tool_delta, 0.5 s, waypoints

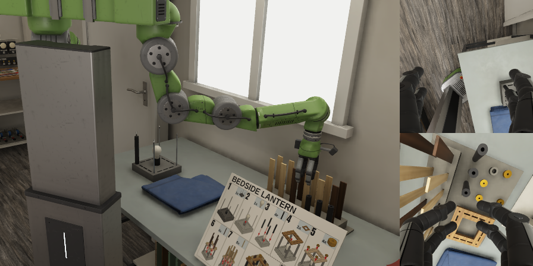R 398 610 1256, -1 100 1, -47 0 -88, 32, tips 19 -24 146, 18 24 146, -18 24 147, -18 -24 146. L -570 486 1776, 0 100 0, 87 0 49, 126, tips 18 74 147, 18 -74 147, -18 -74 147, -18 74 147. Base. Camera 826, 1 34 94, 100 -4 0

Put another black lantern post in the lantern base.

R506502532500502500499t500501500i500500500m500500499r500500500 L500501501500500500500
